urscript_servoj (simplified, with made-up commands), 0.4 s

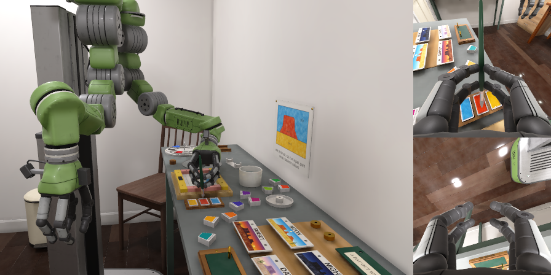R joints 85 -19 67 57 131 133 -34, 116 -596 96, 0 0 -100, 18 98 0, 30, tips 18 -23 147, 18 22 146, -18 23 147, -18 -23 147. L joints -37 -5 50 40 81 -75 30, 386 -275 93, -15 -85 -50, -99 17 0, 3, tips 19 8 146, 18 -11 145, -18 -10 146, -18 9 146. Torso joints 761. Base. Camera 381 -1184 413, 2 98 -20, 100 -2 1
right: servoj([1.4832, -0.3301, 1.1716, 0.9934, 2.2854, 2.3221, -0.5895])
right: rq_move(195)
right: set_thumb([0.018, -0.023, 0.147])
right: set_index([0.018, 0.022, 0.146])
right: set_middle([-0.018, 0.023, 0.147])
right: set_ring([-0.018, -0.023, 0.147])
left: servoj([-0.6430, -0.0946, 0.8709, 0.6938, 1.4058, -1.3119, 0.5202])
left: rq_move(249)
left: set_thumb([0.019, 0.008, 0.146])
left: set_index([0.018, -0.011, 0.145])
left: set_middle([-0.018, -0.010, 0.146])
left: set_ring([-0.018, 0.009, 0.146])
set_torso([0.761])
set_base([0.000, 0.000, 0.0000])

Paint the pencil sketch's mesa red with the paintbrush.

right: servoj([1.4826, -0.3279, 1.1702, 0.9919, 2.2855, 2.3216, -0.5887])
right: rq_move(196)
right: set_middle([-0.018, 0.022, 0.146])
right: set_ring([-0.018, -0.023, 0.146])
left: servoj([-0.6641, -0.0300, 0.8166, 0.6521, 1.4010, -1.2691, 0.4879])
left: rq_move(255)
left: set_thumb([0.018, -0.019, 0.129])
left: set_index([0.017, 0.026, 0.121])
left: set_middle([-0.019, 0.024, 0.124])
left: set_ring([-0.019, -0.026, 0.122])
set_base([0.000, 0.000, 0.0001])
